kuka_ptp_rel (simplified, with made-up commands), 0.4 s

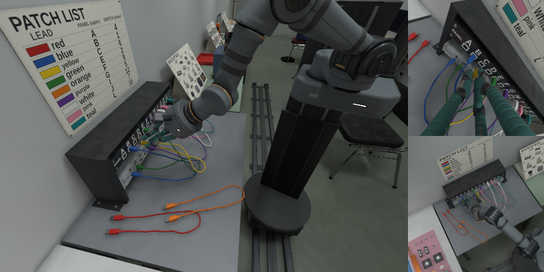R joints -15 62 55 103 47 -38 83, 545 -451 178, 26 -74 -62, 21 -58 78, 16. Torso joints 830. Base. Camera 843 -49 576, -66 -41 -63, -52 86 -1

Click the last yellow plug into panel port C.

PTP_REL {A1 1.36, A2 0.11, A3 0.26, A4 -1.16, A5 -4.64, A6 1.73, A7 0.62}
GRIP(0.4)
